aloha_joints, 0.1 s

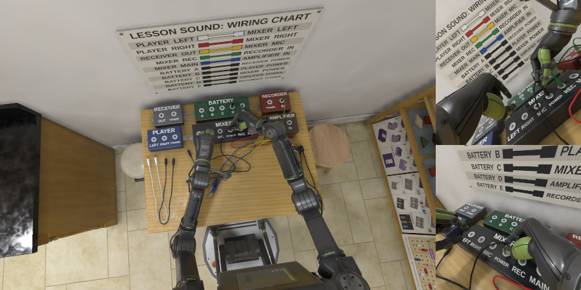R joints 48 2 -20 56 46 -59 14, 653 -2 919, -10 61 -78, 99 17 0, 0, tips 14 40 125, 16 55 126, 6 44 66, -10 42 59, -21 41 53. L joints 22 11 -21 100 4 -43 13, 617 100 955, 59 -14 -79, -77 20 -61, 6, tips 15 -32 124, 15 -61 125, 6 -44 75, -10 -40 66, -22 -39 59. Torso joints 461. Base. Camera 353 104 1965, 21 -3 -98, -14 -99 0
[0.379, 0.184, -0.359, 1.746, 0.067, -0.743, 0.233, 0.06, 0.015, -0.032, 0.124, 0.015, -0.061, 0.125, 0.006, -0.044, 0.075, -0.010, -0.040, 0.066, -0.022, -0.039, 0.059, 0.840, 0.036, -0.347, 0.986, 0.810, -1.037, 0.245, 0.00, 0.014, 0.040, 0.125, 0.016, 0.055, 0.126, 0.006, 0.044, 0.066, -0.010, 0.042, 0.059, -0.021, 0.041, 0.053, 0.461, 0.000, 0.000, 0.000]

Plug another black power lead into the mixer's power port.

[0.380, 0.184, -0.359, 1.743, 0.068, -0.742, 0.233, 0.06, 0.015, -0.031, 0.124, 0.015, -0.062, 0.125, 0.006, -0.043, 0.075, -0.010, -0.040, 0.066, -0.022, -0.039, 0.060, 0.840, 0.031, -0.347, 0.962, 0.814, -1.024, 0.230, 0.00, 0.016, 0.049, 0.122, 0.018, 0.044, 0.123, 0.006, 0.044, 0.068, -0.010, 0.042, 0.059, -0.021, 0.040, 0.054, 0.460, 0.000, 0.000, 0.000]
